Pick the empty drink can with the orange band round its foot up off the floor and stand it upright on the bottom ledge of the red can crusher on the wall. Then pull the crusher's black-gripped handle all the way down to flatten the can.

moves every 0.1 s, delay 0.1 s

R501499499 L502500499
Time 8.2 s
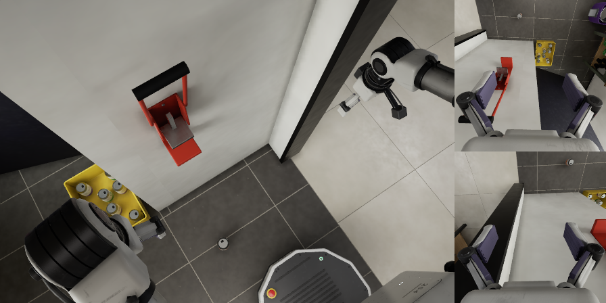C573 R585725353500600500416500446096e624638292 L460651256500600500416500446096e508635207

L502509500500498497500
L501523503500496493500
L501538505500493489500
L502547506500491486500
R501500499 L503553506501489484500
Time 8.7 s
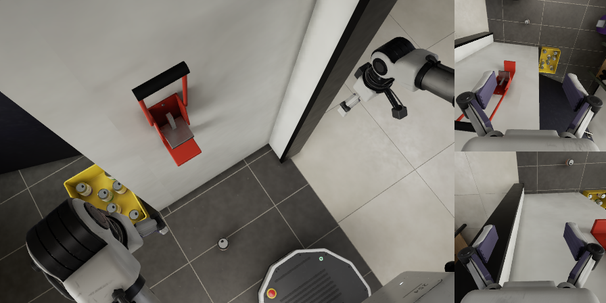C573 R585725353500600500416500446096e624638292 L460665259515599500422512438096e504637204

L503555506501489483500
L504555506501489483500
L504556506501488484500
L505555506501488485500
L505556506501488485500
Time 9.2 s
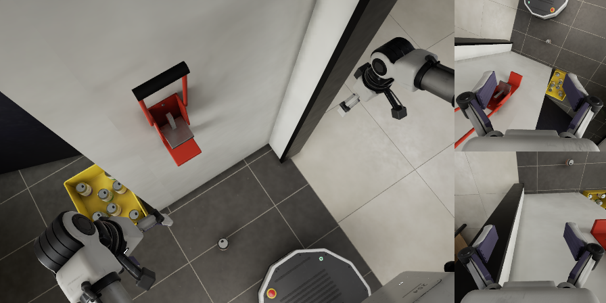C573 R585725353500600500416500446096e624638292 L462695263543590507443533424096e492643200

L505555506501488485500
L505555505502488485500
L506555505502488485500
L506555505501488485500
L507555504501487486500
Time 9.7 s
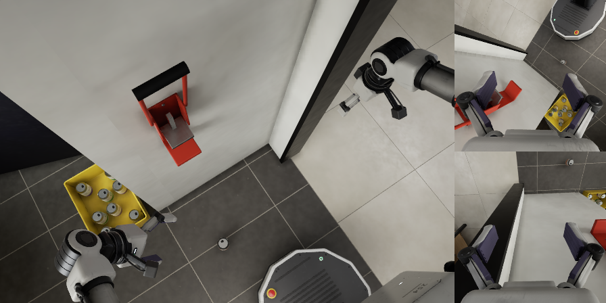C573 R584725353500600500416500446096e624638292 L464724266563575520472546416096e478655199

L507556503501486486500
L508555503501486486500
L508555502501486486500
L508555502501486487500
L508556501500485488500
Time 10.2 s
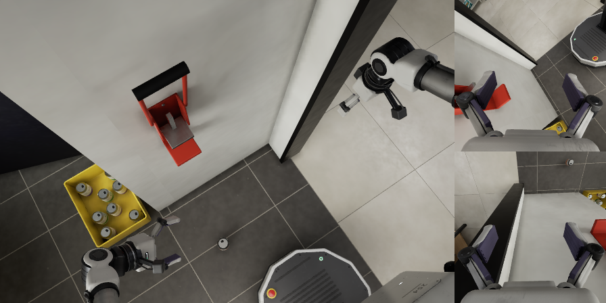C573 R585725353500600500416500446096e624638292 L467754268574556538506550414096e466673200

L509555501500485488500
L509554500500484488500
L510555499499484488500
L510554498499484489500
L511554497499483490500
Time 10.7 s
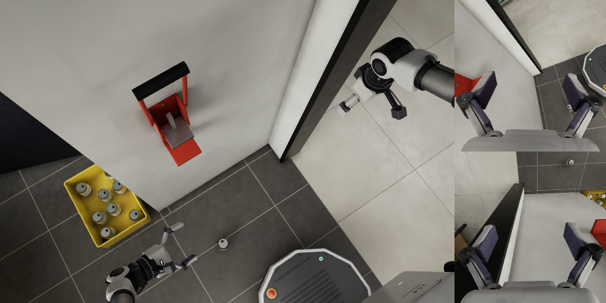C573 R585725353500600500416500446096e624638292 L471784268571540557541543419096e459694206

L511553497499483490500
L512552496499483490500
L512551496498483491500
L513552495498482491500
L512551495498482492500
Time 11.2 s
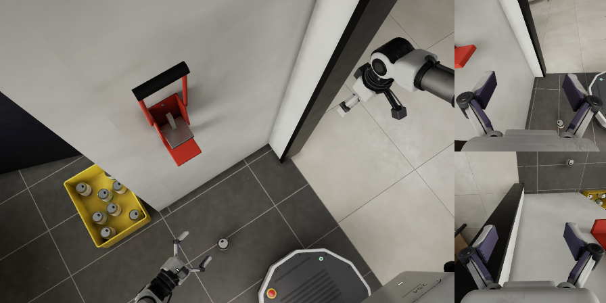C573 R585725353500600500416500446096e624638292 L477812266557530576570530436096e458718214

L513550494498481493500
L514549494498481493500
L515550493498481493500
L514548493498481493500
L515547493498481494500
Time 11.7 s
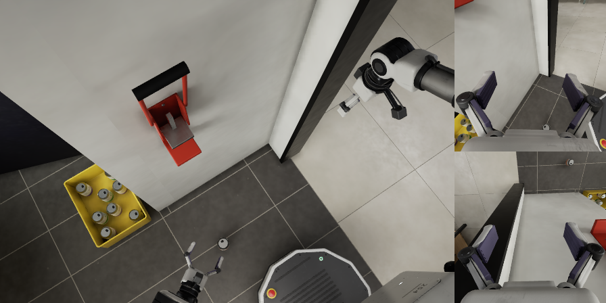C573 R585725353500600500416500446096e624638292 L483838262533527590591516462096e467745223

L516547493498481494500
L516547492498481495500
L516546492498480495500
L516545492498480495500
L516543492498480496500
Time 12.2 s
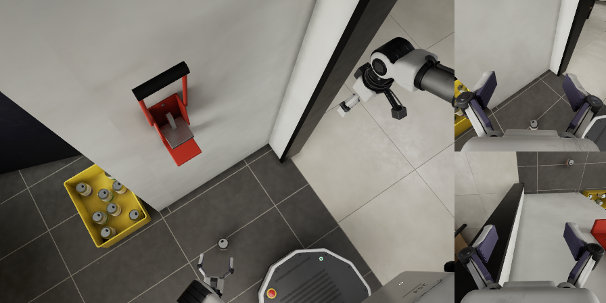C573 R585725353500600500416500446096e624638292 L490863257504529596600505494096e484772226

L515537493499482496500
L513528494499486497500
L509517497499491498500
L505507499
L502500500500498500500
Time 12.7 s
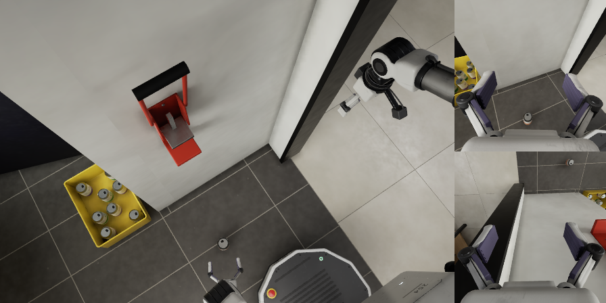C573 R585725353500600500416500446096e624638292 L495876254486531594599500515096e497785225

hold
hold
hold
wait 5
R501502499 L501501500
R501506499e498508503 L501505500e500506500
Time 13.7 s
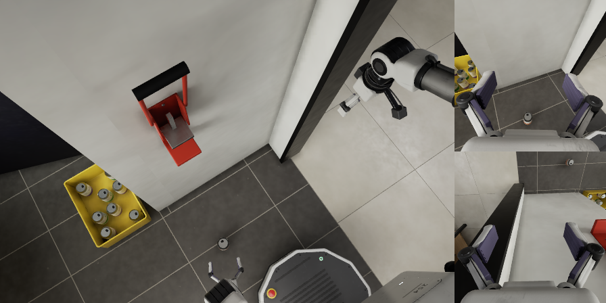C573 R585725353500600500416500446096e624638292 L495876255485531594599500515096e497785226

R501510499e499514502 L501510500e499511501
R501514499e499519502 L500514500e498515501
R501517500e499521502 L500518500e499518500
R501522499e498523503 L501522499e501522499
R501526499e498525504 L501525499e503525498
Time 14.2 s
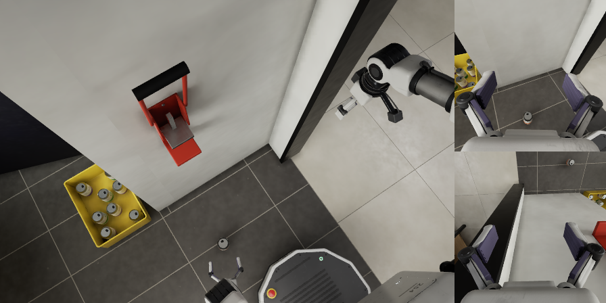C573 R585732353500600500416500446096e624647292 L495884255485531594599500515096e498793225

R501526499e498525504 L500525500e503525497
R501523499e498524503 L501523500e501523499
R501520499e499523502 L501520499e500521500
R502520499e499523502 L501520499e499521500
R502520499e499523502 L500521499e500521500
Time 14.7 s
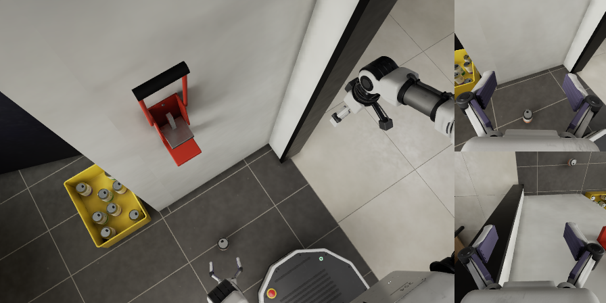C573 R585745353500600500416500446096e624658292 L495896255485531594599500515096e498806225

R501521499e498523503 L501521499e500522500
R501520499e498523502 L501520500e500520500
R501522499e498524503 L501521500e500522500
R501520499e499523502 L500520500e499521500
R501520499e499523502 L500520499e499521500
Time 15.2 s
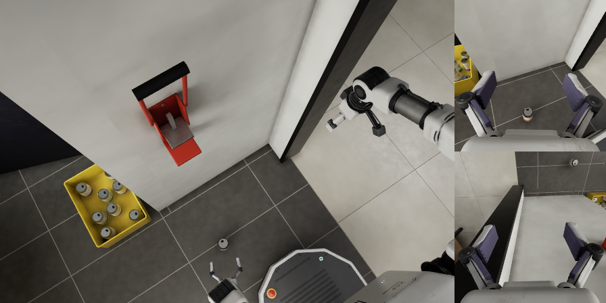C573 R585756353500600500416500446096e624670292 L496908255485531594599500515096e498817225

R501520499e499523502 L500520499e500521500
R501521499e499523503 L501520499e500521500
R501520499e499523502 L501520500e500520501
R501521500e499523502 L501521500e500521500
R501520500e499523502 L500520500e499521500
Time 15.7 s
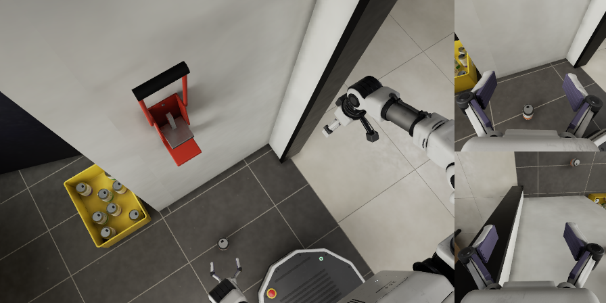C573 R585767353500600500416500446096e624681292 L496919255485531594599500515096e498828225

R501520499e499523502 L500520500e500521500
R501521499e499523502 L500521500e500522500
R501521499e498523502 L501521499e500522500
R501521499e499523502 L501521499e500521500
R501520499e499523502 L501520500e499521501
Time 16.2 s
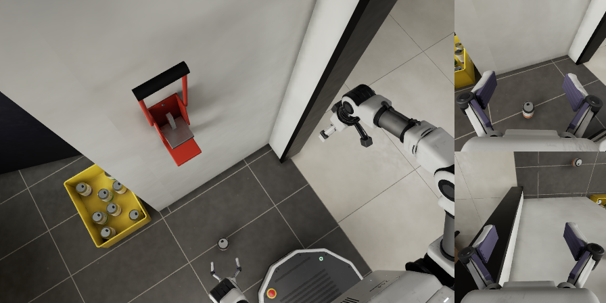C573 R585779353500600500416500446096e624692292 L496930255485531594599500515096e498839225

R501522499e499524502 L500521500e500522500
R501521499e499524502 L500521500e500522500
R501521499e499523502 L500521499e499521500
R501521499e499524502 L501521499e500522500
R501520500e499523502 L501520500e499521500
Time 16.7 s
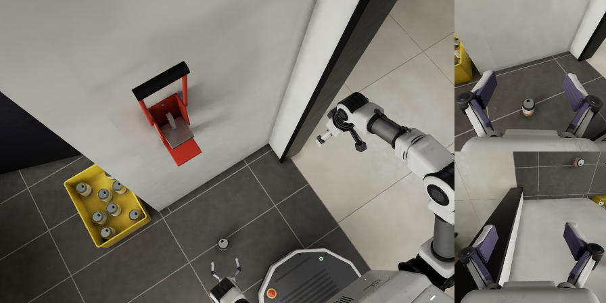C573 R585790353500600500416500446096e624703292 L495942255485531594599500515096e498851225

R501518500e499523502 L501518500e498519502
R501514499e500521500 L500514500e496516503
R501509499e500515501 L500509500e497511502
R501505499e499508502 L500504500e499506501
hold
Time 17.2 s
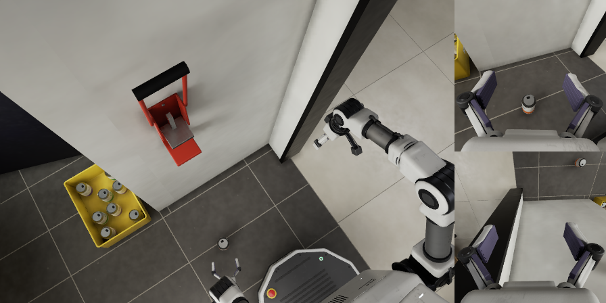C573 R585798353500600500416500446096e624711292 L495949255485531594599500515096e497858226

R501500499
hold
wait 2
R501502499 L501502500
R501506499e499508502 L501506500e500506500
R501510499e499513502 L500510500e499511500
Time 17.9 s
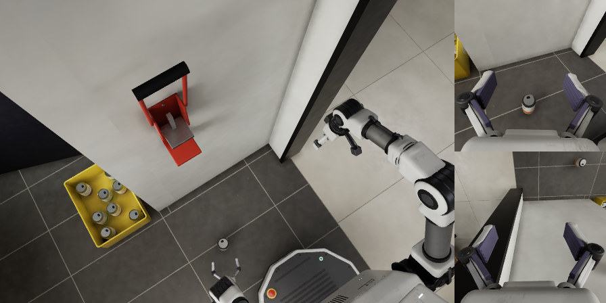C573 R585798353500600500416500446096e624712292 L496950255485531594599500515096e497859226

R501514500e499518502 L500514500e499515501
R501517500e499520502 L500517500e499518500
R501522499e498523503 L501522499e500522499
R501526499e498524503 L500525499e502525497
R501526499e498524504 L500525500e503525497
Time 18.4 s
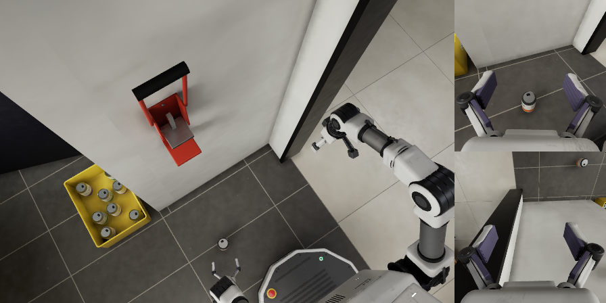C573 R585808353500600500416500446096e624722292 L496960255485531594599500515096e498869225

R501525499e498524503 L500524500e502524498
R501522499e498524502 L501522499e501523499
R501521499e499524502 L501521499e500522500
R500520500e499523502 L501521500e500521500
R500520500e499523502 L500520500e499520500
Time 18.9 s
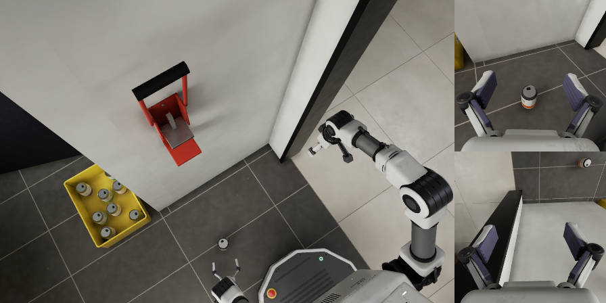C573 R585821353500600500416500446096e624734292 L496972255485531594599500515096e498881225

R501521499e499523502 L500520500e500521500
R501520499e499523502 L500520500e499521500
R501521499e499523502 L501521500e500522500
R501520500e499523502 L500520500e500521500
R501521499e499523502 L500521500e500522499
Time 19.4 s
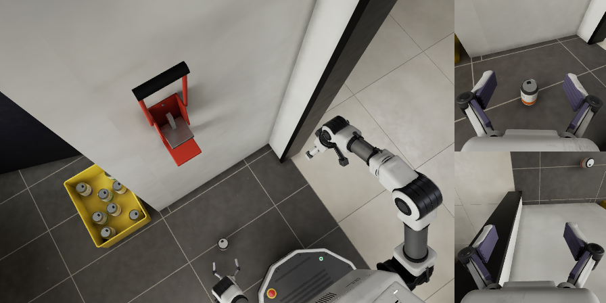C573 R585832353500600500416500446096e624745292 L496983255485531594599500515096e498892225

R501521499e499523502 L500521500e500522500
R501522499e499523502 L501522499e500522499
R501521500e499523502 L500521500e500521500
R500521500e499523502 L500521500e500522500
R500520499e499523502 L500520500e499521500
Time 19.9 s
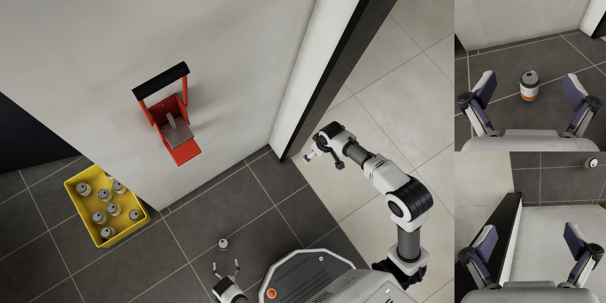C573 R585843353500600500416500446096e624757293 L495995255485531594599500515096e498904225

R501520499e499523501 L501520499e499521500
R501520499e499523502 L500520500e499521500
R501522500e499524502 L500522500e500523499
R500522500e499524502 L500521500e500522500
R501521499e499523502 L501521499e500521500
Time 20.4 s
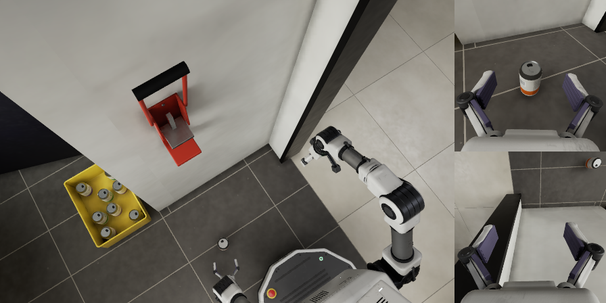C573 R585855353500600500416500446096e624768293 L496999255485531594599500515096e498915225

R501521499e499523502 L500521500e500522499
R501521499e499523502 L500521500e500522499
R500521500e499523502 L500520500e500521500
R501520500e499523502 L500520500e499521500
R501517499e500522501 L500517500e498519502
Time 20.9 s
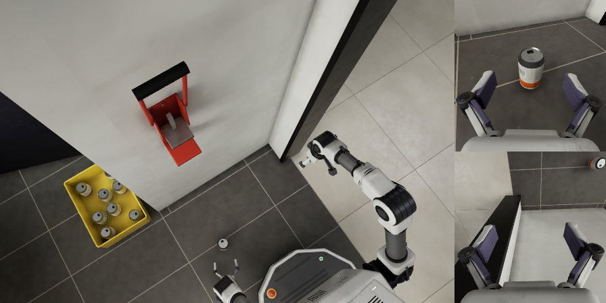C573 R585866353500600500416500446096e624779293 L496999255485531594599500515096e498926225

R501513499e500520500 L501513500e496515503
R500509499e499515500 L500509500e497511502
R500505500e499508501 L500505500
hold
hold
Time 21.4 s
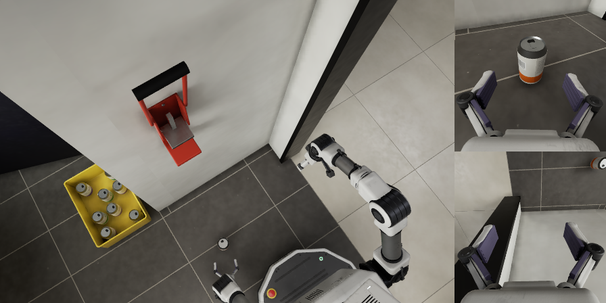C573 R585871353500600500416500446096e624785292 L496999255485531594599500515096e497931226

hold
L500508510
L499516522
L497519534500501500500
L495518541
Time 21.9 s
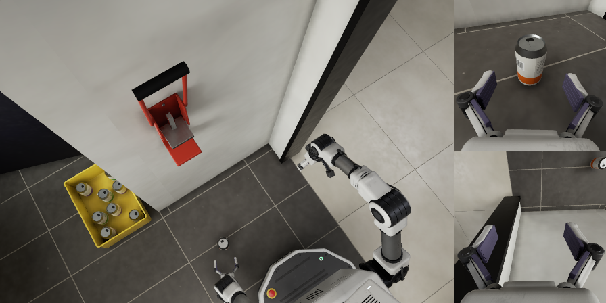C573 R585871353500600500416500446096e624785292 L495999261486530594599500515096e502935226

L494515542
L494512537499499500500
L496509529
L497506520
L499504511
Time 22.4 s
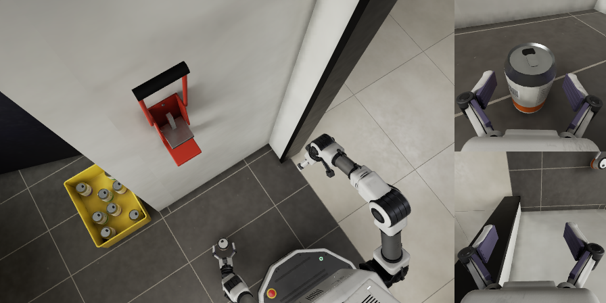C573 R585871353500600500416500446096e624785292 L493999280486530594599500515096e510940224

hold
hold
hold
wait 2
L499499499
hold
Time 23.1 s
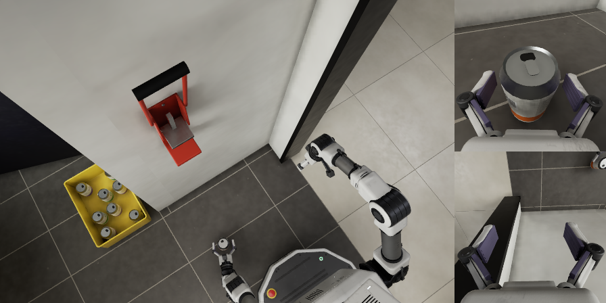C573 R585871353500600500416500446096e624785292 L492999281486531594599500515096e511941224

R501499499
hold
hold
hold
L500499500500500500466
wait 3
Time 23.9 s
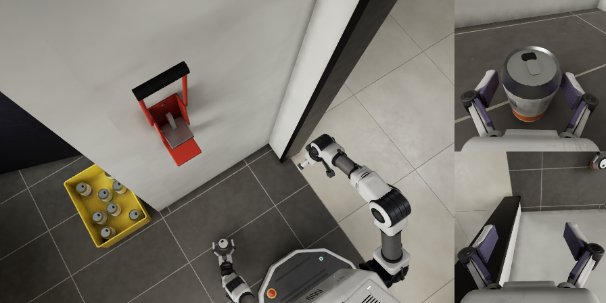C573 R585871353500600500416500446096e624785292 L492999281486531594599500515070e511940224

L500500500
hold
L500497499
L500492499
L499482501
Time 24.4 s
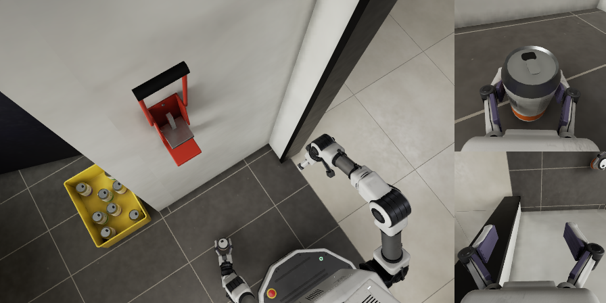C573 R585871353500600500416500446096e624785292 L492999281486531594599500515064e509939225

L497471503
L493461508
L489453515
L487449521501500499500
L485447523
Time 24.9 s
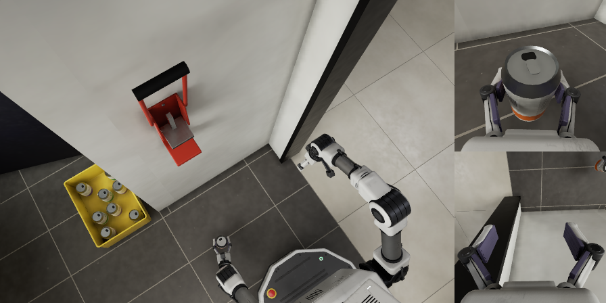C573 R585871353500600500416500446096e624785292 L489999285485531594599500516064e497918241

L484447524
L484448524500500500500
L484448524
L484448524
L484448524501500500500
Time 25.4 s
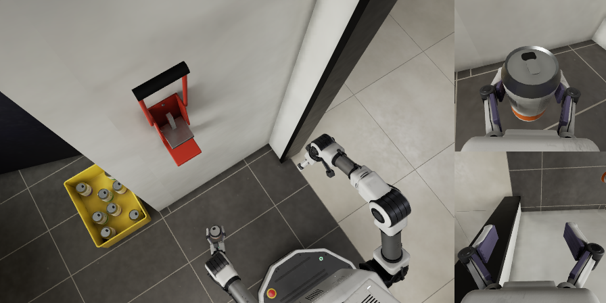C573 R585871353500600500416500446096e624785292 L481990297485532594599499516064e488891251

L485449523501499500500
L485449523
L485448523500499500500
L485448522
L485447521
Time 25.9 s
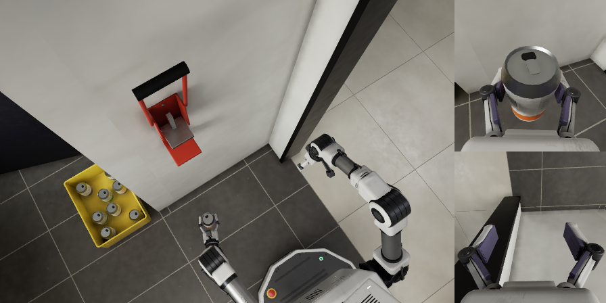C573 R585871353500600500416500446096e624785292 L473964309483532593598499518064e485865253

L485448521501499501500
L486448521
L489454518500499500500
L490461515500499500500
L494474510
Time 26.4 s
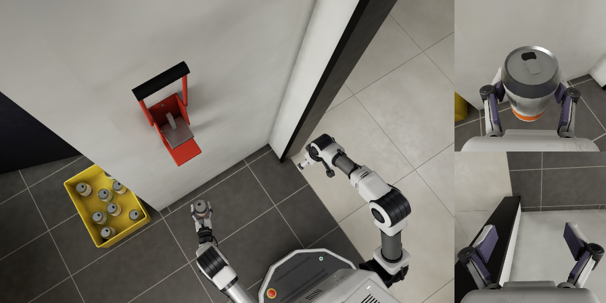C573 R585871353500600500416500446096e624785292 L466938320482531593598499519064e487844251

L497488504
hold
hold
hold
L501498500
R500496499e498498502 L501495500e501499501
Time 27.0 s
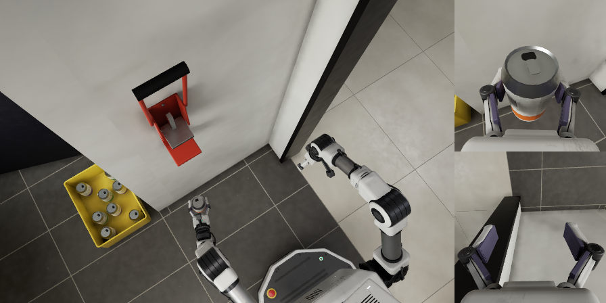C573 R585871353500600500416500446096e624785292 L464934321482531593598500520064e487841251

R500491499e498493502 L501491500e501494501
R501486499e499489503 L500487499e500490501
R501483500e499485503 L500483499e500486501
R501480500e498482503 L500479499e500482501
R500476499e499480502 L501475500e501478501
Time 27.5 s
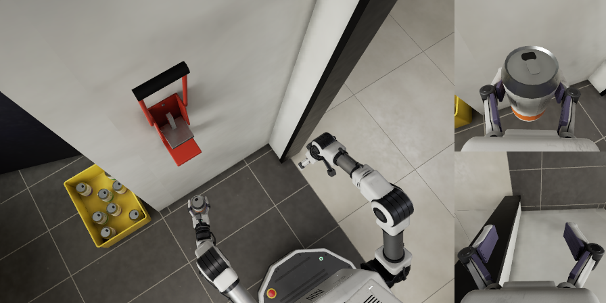C573 R585865353500600500416500446096e624778292 L464928321481531593598500520064e487834251

R501472499e499479501 L501472500e501476500
R501472499e499479501 L500473500e501476500
R501476500e499480503 L500476499e500480501
R500478500e498481503 L500477499e500480501
R500479500e498481503 L500478500e500481501
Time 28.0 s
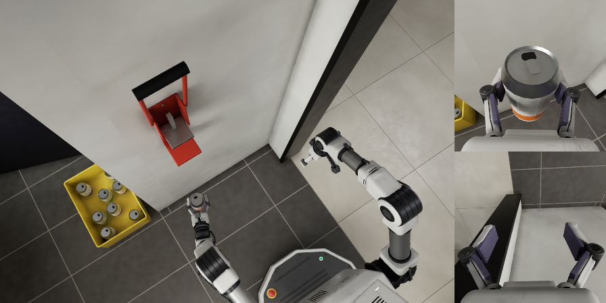C573 R585852353500600500416500446096e624766291 L464915321481531593598500520064e487821250

R501478499e498481502 L501478500e501481501
R501480499e498481503 L501479499e501482502
R500478499e498480503 L501478499e500481501
R500477499e498480503 L500477499e500480501
R501477499e498480503 L500477500e500480501
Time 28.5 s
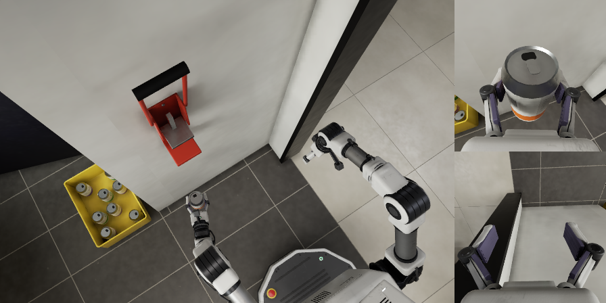C573 R585841353500600500416500446096e624754291 L464903321482531593598500520064e487810250

R501477499e499480503 L500477500e501480501
R501478500e498480503 L501477500e501480501
R501477500e498480503 L501477499e501480501
R501477499e498480503 L501476499e500479501
R500477499e498480503 L500477499e500480501
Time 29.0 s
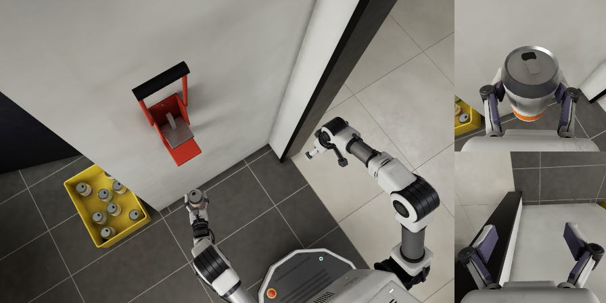C573 R585829353500600500416500446096e624743291 L464892321482531593598500520064e487798250

R500478499e498481503 L500477499e500481501
R501477499e498481503 L500477500e501480501
R501479499e498481503 L501479500e501482502
R501478499e498480503 L501477499e501481501
R501478500e498480503 L501477499e500480501
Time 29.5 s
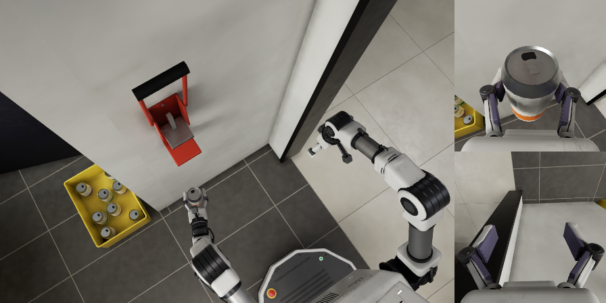C573 R585818353500600500416500446096e624732291 L464881321482531593598500520064e487787250

R501477499e498480503 L500476499e500480501
R501478499e498481503 L500478499e500481501
R500477499e498481503 L500477500e501480501
R500478499e498481503 L501478500e501481502
R501478499e498480503 L501477500e501481502
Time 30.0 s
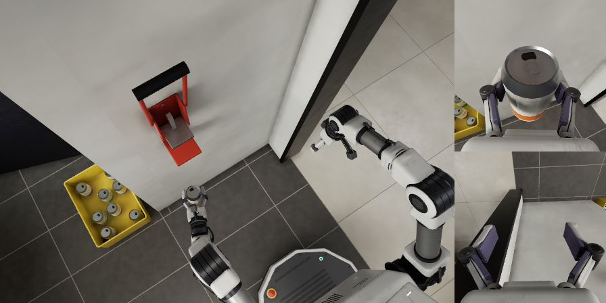C573 R585807353500600500416500446096e624720291 L464869322481531593598500520064e487776250

R501479499e498480504 L501479499e500482502
R501482499e497481505 L501482499e500485502
R501486499e497485505 L501486499e500489502
R501491500e498492504 L500490499
hold
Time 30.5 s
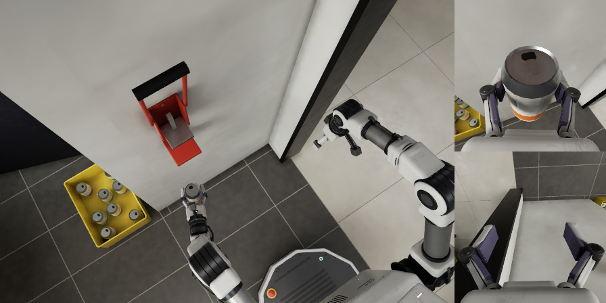C573 R585798353500600500416500446096e624711292 L464860321482531593598500520064e487767251

R501498499
hold
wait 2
R501498499 L501498500
R500496499e498499503 L501495500e501499502
R500492499e498495503 L501491499e501494501
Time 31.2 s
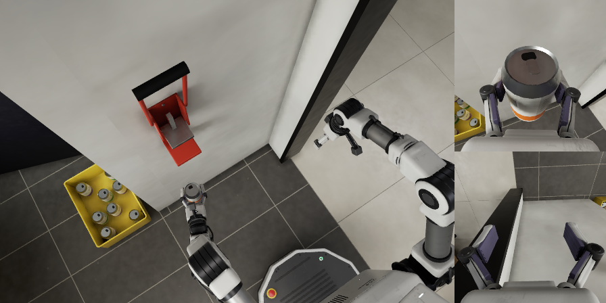C573 R585797353500600500416500446096e624710292 L464860322482531593598500520064e487767251

R501487499e498490503 L501487499e500490501
R501483499e498486503 L500483499e500487501
R501479499e498482503 L500479500e501483501
R501476499e498481503 L501476499e501479501
R501472499e499479502 L501472499e501476500
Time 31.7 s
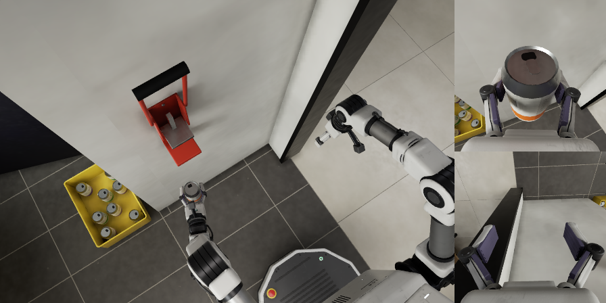C573 R585789353500600500416500446096e624701291 L464851322481531593598500520064e487758251

R501472499e499479502 L501471499e501475500
R501475499e498480503 L500474500e501478501
R501478500e498481504 L501478499e501481502
R501479500e498481504 L501479499e500482502
R501478500e498480503 L501477499e500480501
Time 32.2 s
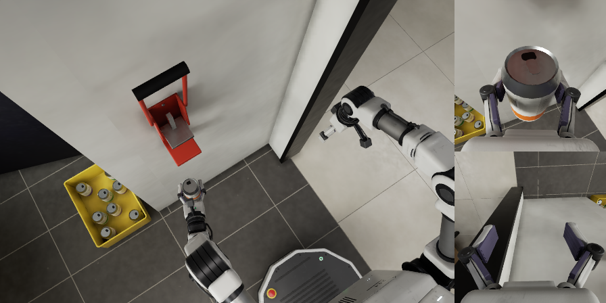C573 R585776353500600500416500446096e624690291 L464839321481531593598500520064e487745250

R501477499e498480503 L500476499e501480501
R501476498e498480503 L500476499e501480501
R501477499e498481503 L501477500e501481502
R501477499e498481503 L501476500e501480501
R501478499e498482503 L501478499e501481501
